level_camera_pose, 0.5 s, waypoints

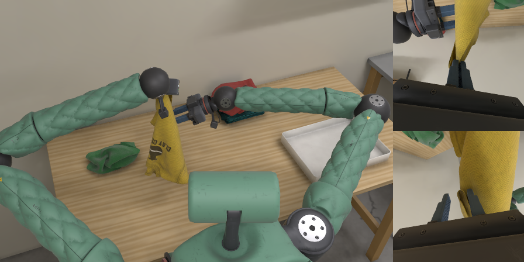R -97 1048 1187, -93 37 -6, 6 -1 -100, 36. L -110 877 1135, 6 67 74, -100 0 8, 3. Base. Camera 1389, 0 68 73, 100 1 0
R476762547407537494506499400036 L473719534506567574400500508003 B500500500

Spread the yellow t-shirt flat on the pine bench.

R474763546407537494506499400030 L472719534516566573402500521001
